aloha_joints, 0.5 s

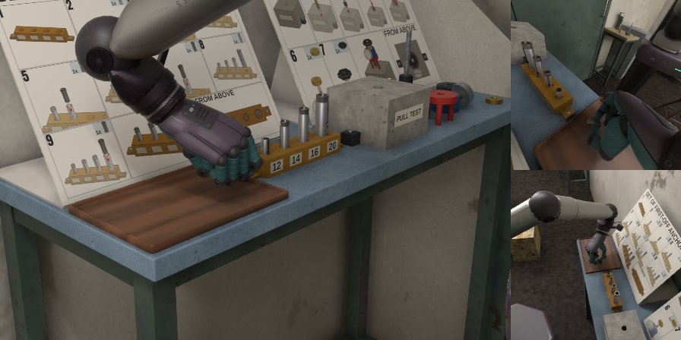R joints 20 63 33 66 133 -101 15, 548 -128 15, 4 -35 -94, -99 -17 2, 0, tips 18 35 106, 19 54 108, 7 44 65, -9 41 57, -21 41 52. Torso joints 646. Camera 87 649 364, 45 -82 -34, -88 -48 0
[0.343, 1.107, 0.581, 1.148, 2.318, -1.761, 0.266, 0.00, 0.018, 0.035, 0.106, 0.019, 0.054, 0.108, 0.007, 0.044, 0.065, -0.009, 0.041, 0.057, -0.021, 0.041, 0.052, 0.646]

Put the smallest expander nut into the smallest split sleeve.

[0.533, 0.992, 0.731, 1.308, 2.206, -1.633, -0.407, 0.00, 0.018, 0.039, 0.104, 0.019, 0.050, 0.106, 0.007, 0.044, 0.065, -0.010, 0.042, 0.059, -0.021, 0.041, 0.053, 0.646]
